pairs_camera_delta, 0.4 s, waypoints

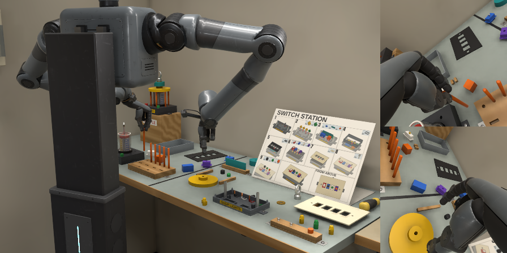R 55 81 1673, 1 98 22, 5 -22 98, 46, tips 16 4 123, 27 88 125, 6 44 75, -13 40 66. L -205 6 1909, 2 98 22, -72 16 -67, 0, tips 17 -39 123, 24 -55 125, 6 -52 125, -13 -41 62. Base. Camera 581, -1 -98 -21

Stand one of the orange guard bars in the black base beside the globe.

R: position x=+0 y=+0 z=+0 thumb thumb_x=+0 thumb_y=+0 thumb_z=+0 index index_x=-1 index_y=+0 index_z=+0 middle middle_x=+0 middle_y=+0 middle_z=+0 ring ring_x=+0 ring_y=+0 ring_z=+0 | L: position x=-86 y=-119 z=+65 rotation rx=+0.3 ry=-2.2 rz=-1.0 thumb thumb_x=+0 thumb_y=-5 thumb_z=-1 index index_x=+0 index_y=+3 index_z=-1 middle middle_x=+0 middle_y=+2 middle_z=-1 ring ring_x=+0 ring_y=+0 ring_z=+1 | base forward=+0 left=+0 turn_left=+0.0
